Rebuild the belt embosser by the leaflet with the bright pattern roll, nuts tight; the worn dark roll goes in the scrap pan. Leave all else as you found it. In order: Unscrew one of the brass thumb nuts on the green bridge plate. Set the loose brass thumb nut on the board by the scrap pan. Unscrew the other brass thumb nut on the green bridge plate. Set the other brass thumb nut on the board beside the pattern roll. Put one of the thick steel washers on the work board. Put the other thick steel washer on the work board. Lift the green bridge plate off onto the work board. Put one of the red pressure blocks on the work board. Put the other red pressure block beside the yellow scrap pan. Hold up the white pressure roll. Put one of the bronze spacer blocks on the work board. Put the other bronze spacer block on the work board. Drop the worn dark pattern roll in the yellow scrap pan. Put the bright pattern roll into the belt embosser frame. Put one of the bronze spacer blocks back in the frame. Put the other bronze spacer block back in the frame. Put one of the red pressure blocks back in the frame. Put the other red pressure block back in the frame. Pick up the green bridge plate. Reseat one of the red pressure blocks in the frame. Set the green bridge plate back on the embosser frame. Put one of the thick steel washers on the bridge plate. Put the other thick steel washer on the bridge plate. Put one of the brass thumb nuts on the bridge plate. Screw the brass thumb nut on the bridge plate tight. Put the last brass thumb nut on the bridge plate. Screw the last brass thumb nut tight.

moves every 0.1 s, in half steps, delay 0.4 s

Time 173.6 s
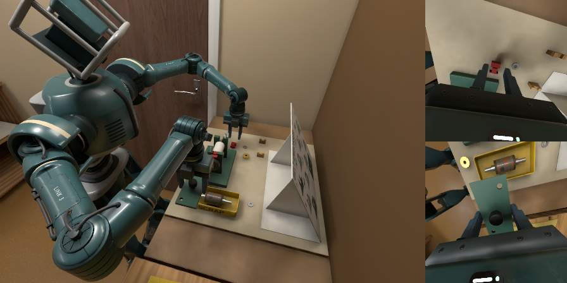C540 R489636359500600500597500475062e454595293 L528667460500600500597500475034e478596514

L500520500
L500540500500502500500
L500550502
L500544502
L498528500
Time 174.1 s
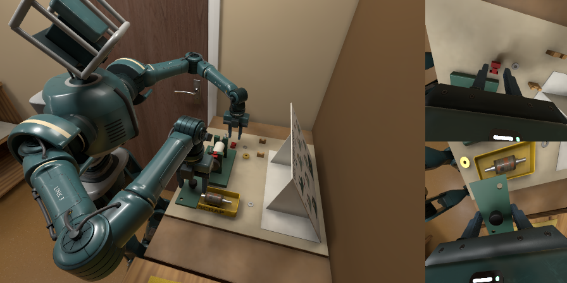C540 R489636359500600500597500475062e454595293 L528668460500600500597500475034e478597514

L500512500
hold
hold
L500500500500500500481
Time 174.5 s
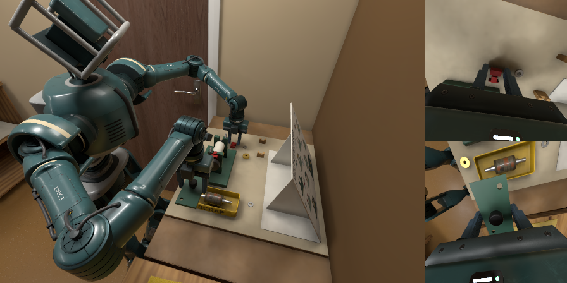C540 R489637359500600500597500475062e454595293 L528677460500600500597500474034e478601513

hold
hold
hold
L498496500
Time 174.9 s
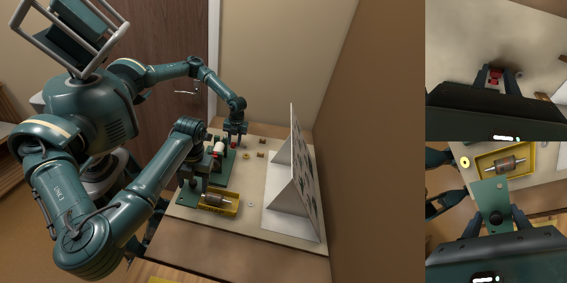C540 R489636359500600500597500475062e454595293 L528678460500600500597500474030e479601513

L498478500
L498454500500500500490
L495426493
L488408486
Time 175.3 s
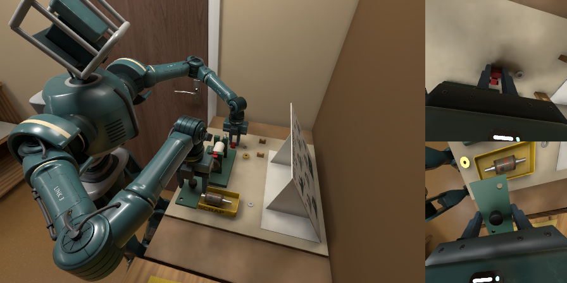C540 R489637359500600500597500475062e454595293 L528677460500600500597500474023e479601513

L481404476
L474410465e500458496
L465416456
L458422449
